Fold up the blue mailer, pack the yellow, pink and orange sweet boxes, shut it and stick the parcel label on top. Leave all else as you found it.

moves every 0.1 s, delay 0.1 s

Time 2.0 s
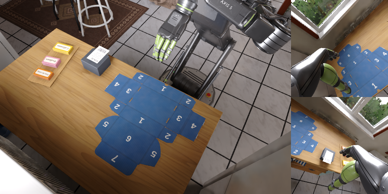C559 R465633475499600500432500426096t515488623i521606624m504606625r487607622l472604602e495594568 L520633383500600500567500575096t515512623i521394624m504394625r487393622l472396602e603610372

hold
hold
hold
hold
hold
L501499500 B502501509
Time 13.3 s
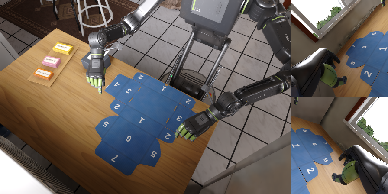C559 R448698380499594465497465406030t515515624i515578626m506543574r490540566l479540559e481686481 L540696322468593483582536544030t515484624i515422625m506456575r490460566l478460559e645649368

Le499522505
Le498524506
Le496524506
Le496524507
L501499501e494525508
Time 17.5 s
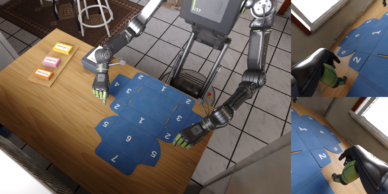C559 R449724381498594466496466406030t515515624i515578626m506543574r490540566l479540559e487693483 L541722322469593483583536544030t515484624i515422625m506456575r490460566l478460559e631693391

L500501501
R501500500 L501501501
R501500500 L501501501
R501501501
L500500501
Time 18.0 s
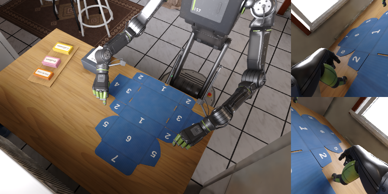C559 R449725381498594466496466406030t515516624i515578626m506543574r490540566l479540559e488693483 L540723322469593483583536544030t515484624i515422625m506456575r490460566l478460559e631693391

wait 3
L501499500
L501500500
R500501500
L500501501
Rt499499501 L500502501
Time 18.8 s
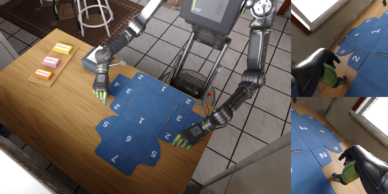C559 R449725381498594466496466406029t516516624i515578626m506543574r490540566l479540559e488693483 L540723322469593483583536544030t515484624i515422625m506456575r490460566l478460559e630693391

hold
Lt500501501
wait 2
Rt498499500
hold
R505502505 L504502505t499501500
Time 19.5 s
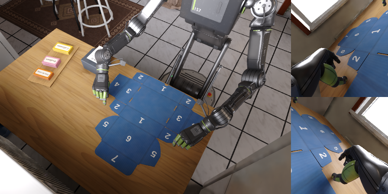C559 R449725381498594466496466406029t515516625i515578626m506543574r490540566l479540559e487693483 L541723322469593483583536544029t515484625i515422625m506456575r490460566l478460559e630693391

R513501512500500500500t498498499 L511502511
R519500519 L518501517t500503500
R523500522t501495500 L521500520500501500500
R523500523500501500500 L521500521t501505500
R522500523t502496501 L521501520t501505500
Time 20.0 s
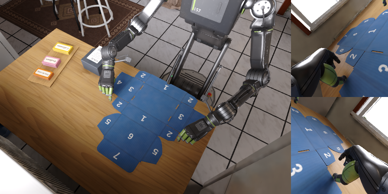C559 R456725388497594466496466406028t513517624i515578626m506543574r490540566l479540559e490698492 L547723328469593483583536543028t514482624i515422625m506456575r490460566l478460559e638695394

R522501522 L521501520501501500500t501505500
R522501522t503496500 L521501520
R523501522 L521501520500501500500
R523501522500501499500 L521501520500501500500
R522500521 L520502519t500505501
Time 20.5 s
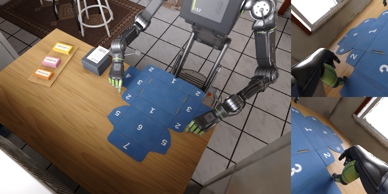C559 R468725400497594466495466406029t514516624i515578626m506543574r490540566l479540559e495702505 L558723339468593483583536542029t515483624i515422625m506456575r490460566l478460559e651697401

R520501520 L518501518500501500500
R515501515t502496501 L513501514
R508501508
L502502502t501505500
hold
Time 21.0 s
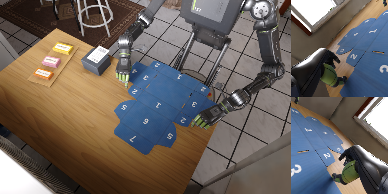C559 R475725407497594466494465406029t515516624i515578626m506543574r490540566l479540559e500704514 L564723345468593483584536541029t515484625i515422625m506456575r490460566l478460559e660696406

hold
R500493501 L501489501501501499500t501519499i500488500
R501485501 L500478501501502499500t501526498i500484500
R501479501t499500500 L495477501501507498500t500517499i500487500
R502479503500499500500t499503500 L491486504503512496500t499502500
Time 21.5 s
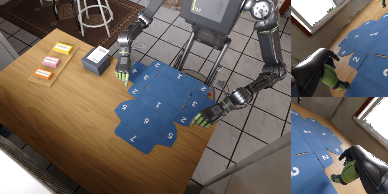C559 R475721407497594466494466406033t517512625i515578626m506543574r490540566l479540559e499704514 L564718345469594485585535539056t516504624i515409625m506456575r490460566l478460559e661695404

R507481508499495500500 L489492504504515495500t499495501
R512484513498491500500 L488495504504516495500t500495501
R515487517497489499500e496494518 L488496504503517494500
R516489518497488499500 L487496504503517494500
R516490518497488499500 L487496504504517495500
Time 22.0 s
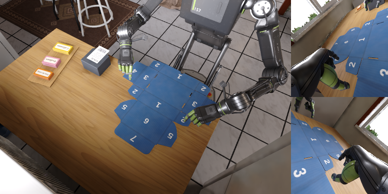C559 R480713412503593463506463407030t516515625i515578626m506543574r490540566l479540559e496701519 L558715347477597500596523514055t515501625i515406625m506456575r490460566l478460559e654689392

R516489518497488499500 L487496505504517495500
R516490518497488499500 L488496504504517494500
R516490518497489499500 L488497504504517494500
R516490517497489499500 L487497505504517494500
R515490516497489500500 L488497505504516495500
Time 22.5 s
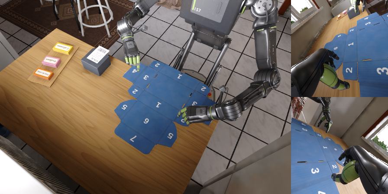C559 R489707421512591459525458413030t516515625i515578626m506543574r490540566l479540559e494696529 L552714350489599513598513485055t515501625i515406625m506456575r490460566l478460559e639683383

R513492513498491500500 L490496504503514495500
R510494510498493499500 L492497503502511496500
L496498502501506498500
R502498502500499500500
hold
